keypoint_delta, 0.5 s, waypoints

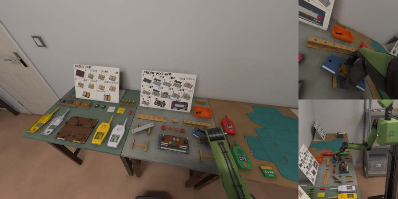R 370 678 354, 0 100 0, 66 0 75, 72, tips 15 4 125, 24 91 126, 6 91 125, -10 40 65. Base. Camera 699, 0 69 73, 100 0 0

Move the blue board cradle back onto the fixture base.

R500501500520500523480500477t500513499i500491499m500488499r500500499
